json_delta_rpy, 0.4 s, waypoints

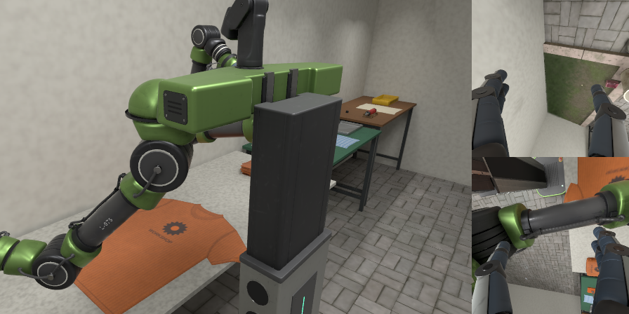R 255 -218 1430, -25 -9 -96, 97 -7 -25, 126, tips 0 -75 146, 12 74 147, -12 74 147. L 532 686 1009, 33 34 -88, -94 6 -33, 126, tips 0 75 145, 12 -74 147, -12 -74 147. Base. Camera -470 651 1670, 59 -72 -36, -76 -65 3

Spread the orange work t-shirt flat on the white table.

{"right": {"position": {"x": -23.3, "y": -29.9, "z": 0.0}, "rotation": {"roll": -13.4, "pitch": 23.9, "yaw": -4.7}}}
